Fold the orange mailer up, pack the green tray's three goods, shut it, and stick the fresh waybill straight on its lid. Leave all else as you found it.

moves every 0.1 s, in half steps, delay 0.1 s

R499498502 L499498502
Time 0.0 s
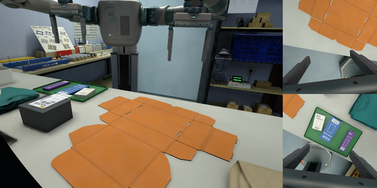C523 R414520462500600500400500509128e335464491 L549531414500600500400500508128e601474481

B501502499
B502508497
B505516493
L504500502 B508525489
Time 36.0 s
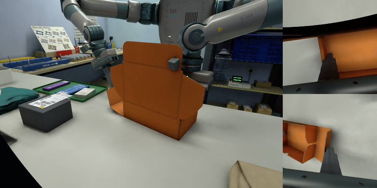C523 R478565412536589472430546555000e409470494 L538574365501600498421502561000e617477367

R605454420507500509500e569452360
R606484421508500508500
R602510425506500507500
R580530442
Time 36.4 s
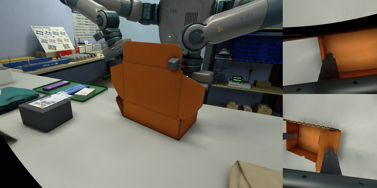C523 R493556400531592476428540556000e419462474 L538574365501600498421502561000e617477367

R555542462
R524546484501500503500
R504548500501500503500
R492546510508500512500
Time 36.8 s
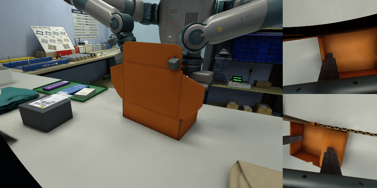C523 R504562392529593477427537557000e428465460 L538574365501600498421502561000e617477367

R486544514519500523500e539496453
R482538516526500532500e559480436
R480530518530500536500
R475522520528500537500
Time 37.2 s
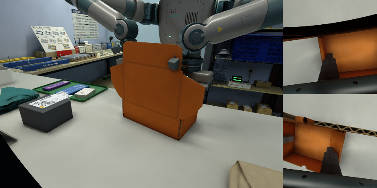C523 R502568393520597484424525559000e433464454 L538573365501600498421502561000e617477367

R472514521527500535500
R472514521520500525500
R475516520513500516500
R475520518
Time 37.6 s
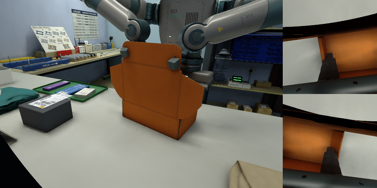C523 R501570394503600498421504561000e443461445 L537573365501600499421502562000e616477367

R478524517
R481528514
R486534512
R487536510
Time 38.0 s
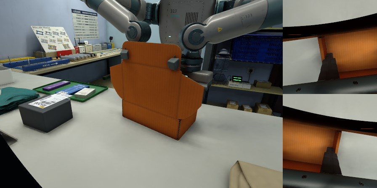C523 R499572396500600500421500561000e444462444 L537573365501600498421502562000e616477367

R487536510
R487534510
hold
hold
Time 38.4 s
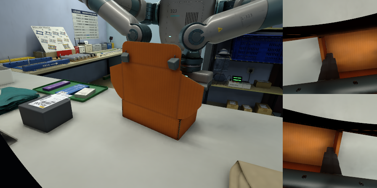C523 R499574396499600501421499561000e444463443 L537573365501600498421502562000e616477367

hold
R497512503 L498504506502498501500
R506492496499500497500 L490490513504498502500
R507462494e500472506 L488460514
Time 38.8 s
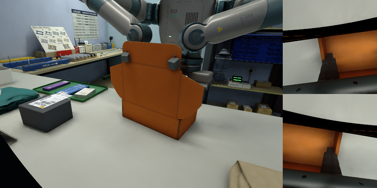C523 R499574396499600501421498562000e445463443 L537573365501600499421501561000e616477367

R505428498 L490426513
R489396521498498499500 L507392505
R472386551498496499500 L525380497
R445412586500492500500 L556398475e559444505
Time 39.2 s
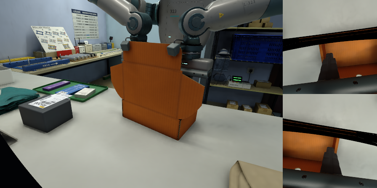C523 R498560397500600500421500561000e442453448 L537559366500600500421500561000e619469368

R420448610501490498540 L580428453500502500540
R392484615503490499540e405488621 L600454435500500500540
R373506608503492499540e403506631 L610470429501500498540
R363518597502494501540e401538639 L615476426501500498540
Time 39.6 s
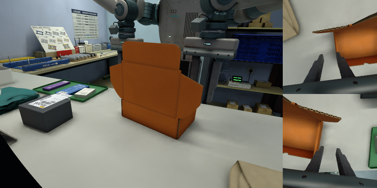C523 R485554412500600499418501557050e431448461 L549550359500600500421500561052e630465369

R355524589502494501540e408554644 L610480429500500500540
R350528585502494501521e417566648 L580486449500500500516
R349528582502494501500e428572652 L546492473
R348528580499494502500e444562650
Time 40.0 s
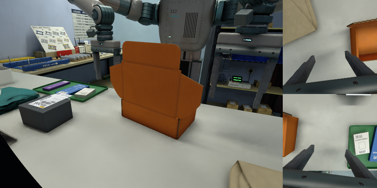C523 R459558428501600500416501554100e412458492 L566547348499600500421499561096e646464371

R347530582499494502500
R348528580499494502500e470556641
R350528581501494503500e479558630
R350528581e489546616
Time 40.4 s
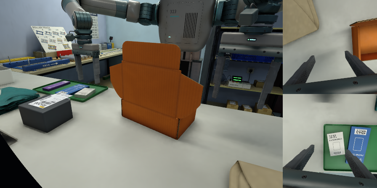C523 R433563441501600499414501550100e406467517 L566547348500600500421500561096e647464372

R356526577501496503500
R397518555
R444508531
hold
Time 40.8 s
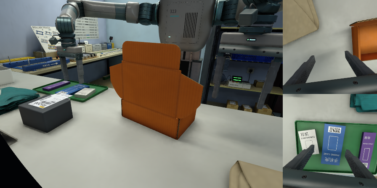C523 R414567450501600500413501549100e405472531 L566547348500600500421500561096e647464371

hold
hold
hold
hold
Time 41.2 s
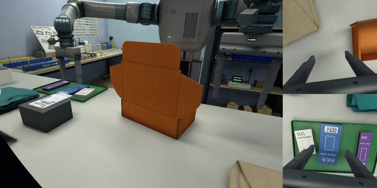C523 R414567451500600500413500549100e405472531 L566547348500600500421500561096e647464371

hold
R504496500 L504498502
L506500500
hold
R503496499
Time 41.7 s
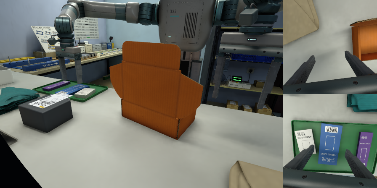C523 R414567451500600500413500549100e405472531 L566547347500600500421500561096e647464371

hold
hold
hold
R494522484500496500486
R488546471500494500500
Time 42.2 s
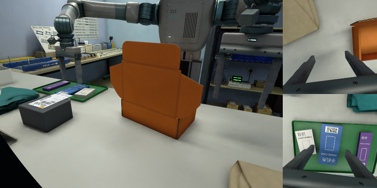C523 R414567450500600500413500549100e405472530 L566547347500600500421500561096e647464372

R488560471500494500500
R492558482
R498544495
R502530501
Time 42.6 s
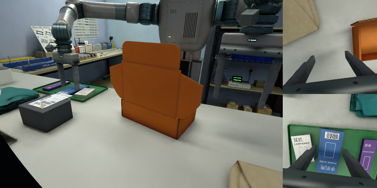C523 R412575446500600500411500546086e405474524 L566547347500600500421500561096e647464372

R502518501
R502510501499500502480
hold
R502500501500500500500
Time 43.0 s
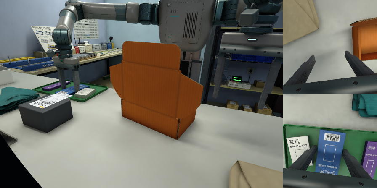C523 R412579446500600500411500546086e405475523 L567547348500600500421500561096e647464372

L501498503
hold
hold
L502498501
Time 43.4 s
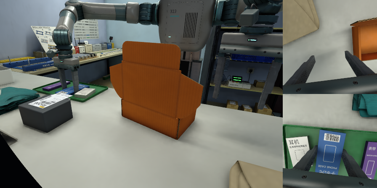C523 R412579446500600500411500546074e405476523 L566547348500600500421500561096e647464372

hold
R502494501500500500492
R502478501
R507454499500502500500
R531424489500514500500e502468496
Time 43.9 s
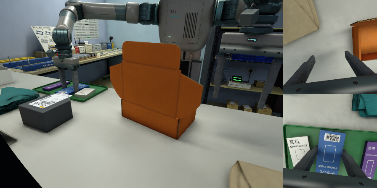C523 R412577446500600500412500547073e405475524 L566547347500600500421500561096e647464372

R562404476500530500500
R600410457500550500500
R631428444502564501500
R648444436503574499500e513466391
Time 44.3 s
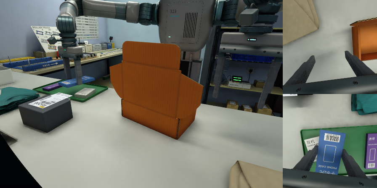C523 R425563440500600500425500566073e405469519 L566547348500600500421500561096e647464372

R656452432501578498500e520460378
R658454431499580497500
R660456432498580499500
R660460432498580499500
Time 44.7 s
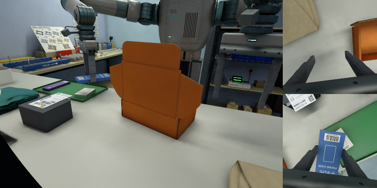C523 R447557430500600500455500589073e408464504 L566547347500600500421500561096e647464372

R659466430499580497500e559468353
R660478428499578497500e572472348
R661486426499578497500e582476348
R661492426501576498500e592486350
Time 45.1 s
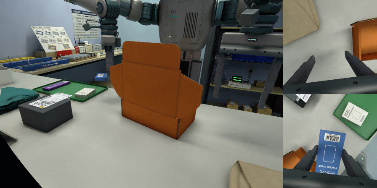C523 R476552416499600500504500600073e420457474 L567547347500600500421500561096e647464372

R660496423499576497500e600492357
R653500414498572499500e611500362
R644506404498566499500e619506370
R631510388498556499500
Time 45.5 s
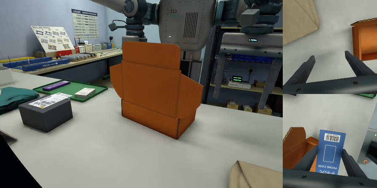C523 R498552405500600501539499592073e433456456 L567547347500600500421500561096e647464372

R614512383498548499500
R578510411498532499500
hold
hold
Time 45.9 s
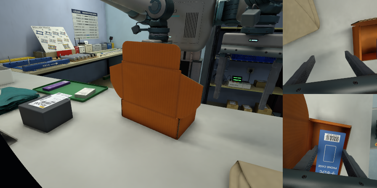C523 R516554387500600501562499579073e454459437 L567547347500600500421500561096e647464372

hold
R497498501498500499500
hold
R500522500
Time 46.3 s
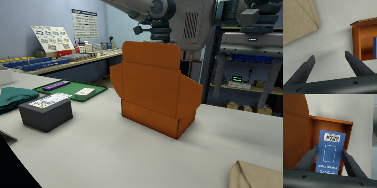C523 R516554386500600500562500578073e454459437 L567547347500600500421500561096e647464372

R497564501
R497604501
R496628500498500499500e512582481
R497618501
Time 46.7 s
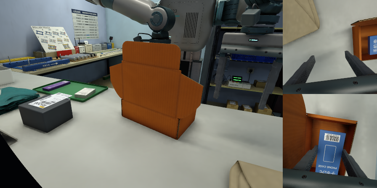C523 R516568386500600501562500578073e455468435 L567547347500600500421500561096e647464372

R497586501
R499550502
R498526504
hold
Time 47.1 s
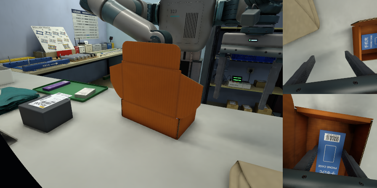C523 R516579386500600500562500578073e456475434 L567547347500600500421500561096e647464372

hold
R499500502500500500511
hold
hold
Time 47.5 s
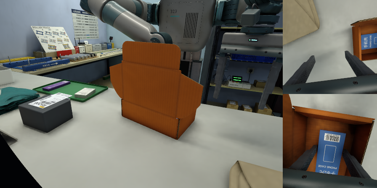C523 R516580386500600500562500578084e456475434 L567547347500600500421500561096e647464372

hold
R501488503
R499468502
R498432504
R498392506
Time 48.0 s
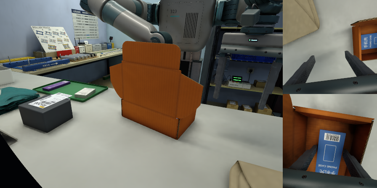C523 R516577386500600500562500578084e455473434 L567547347500600500421500561096e647464372

R483372521500488500500
R457378545500470500500
R429410572500450500500e424440568
R405446595500434500500e406460587
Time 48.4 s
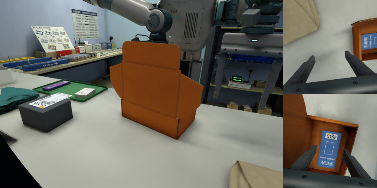C523 R512559390500600499555501584084e447460441 L567547347500600500421500561096e647464372

R394474605502426501500
R387488611502422501500
R387498607502420501500
R386504598502420501500
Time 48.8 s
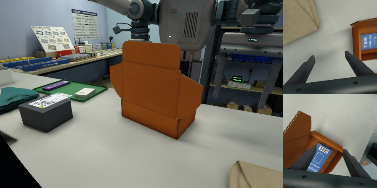C523 R495554406500600499516501599084e430458459 L567547347500600500421500561096e647464372

R386514587502420501500e421516612
R386520576501420503500e431518610
R387526568501420503500e438520608
R387528564501420503500e445524607
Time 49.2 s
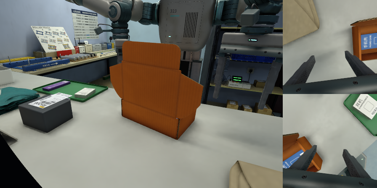C523 R477556419500600499471501596084e417460478 L567547347500600500421500561096e647464372

R387528564502420501500e450526609
R385528563502418501500e457524608
R385528563499418502500e463524610
R386528561499418502500e472520605
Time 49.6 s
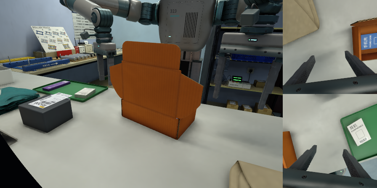C523 R460560428501600500436501577084e411464492 L567547347500600500421500561096e647464372

R388528562499420502500
R388528562501420503500
R407522552501434503500
R441514534501458503500
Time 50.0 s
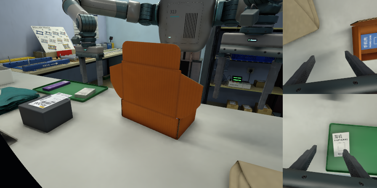C523 R439566439501600499407501536084e406468514 L567547347500600500421500561096e647464372

hold
hold
hold
hold
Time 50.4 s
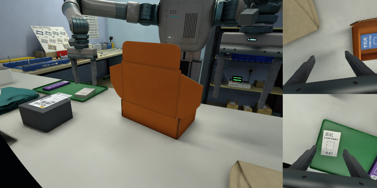C523 R434567442500600500403500524084e406469516 L566547347500600500421500561096e647464372

R503520503500500500488
R502542505
R502556505
R501556503e500518478
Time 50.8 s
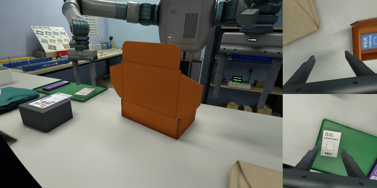C523 R434570442500600500403500524072e405470516 L566547348500600500421500561096e647464372

R502544501
R502530501
R502518501
R501508503500500500480
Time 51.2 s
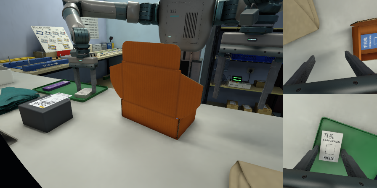C523 R434578442500600500403500523072e406473513 L566547347500600500421500561096e647464372

hold
R502500501
hold
R502496501
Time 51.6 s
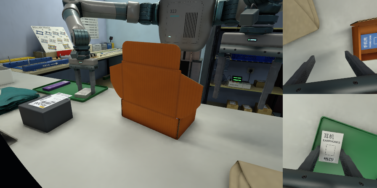C523 R434579442500600500403500523060e406473513 L566547347500600500421500561096e647464372

R502480501
R504458500500502500490
R521426491499516502500
R540406482500536500500
R562410470500556500500e509458458
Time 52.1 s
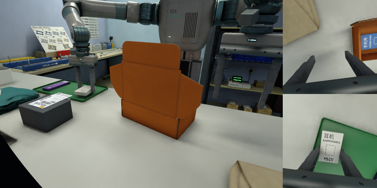C523 R435572441500600500404500528060e406470514 L566547347500600500421500561096e647464372

R579428461500570500500e514458434
R588446454500578500500
R593456454500582500500
R593456454501584498500
